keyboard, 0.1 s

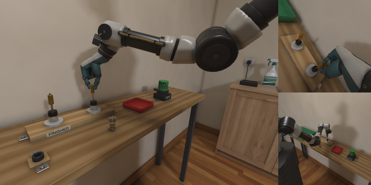R -185 137 530, 0 100 1, -96 0 27, 4, tips 16 33 124, 16 58 126, 7 45 63, -10 43 56, -22 42 51. Base. Camera 1068, 1 28 96, 100 -4 0

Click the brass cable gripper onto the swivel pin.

> f2 x4
